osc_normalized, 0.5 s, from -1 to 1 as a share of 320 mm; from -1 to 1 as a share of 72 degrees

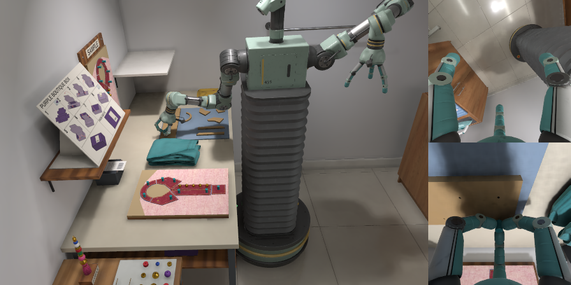R -123 -619 33, -1 -39 -92, 85 -49 19, 10, tips 0 -14 131, 11 7 131, -11 6 131. L 308 331 481, 0 0 -100, 0 -100 0, 142, tips 0 82 147, 71 -41 147, -71 -41 147. Base. Camera 1600 -279 1073, -84 -2 -55, 1 100 -5

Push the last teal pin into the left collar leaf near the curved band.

[-0.001, 0.000, 0.013, -0.007, -0.002, 0.000, 1.00, 0.000, 0.003, 0.001, 0.000, -0.001, 0.000, 0.002, 0.002, 0.001, 0.000, 0.000, 0.000, 0.000, 0.000, 0.000, -1.00, 0.000, 0.000, 0.000, 0.000, 0.000, 0.000, 0.000, 0.000, 0.000, 0.000, 0.000, 0.000]
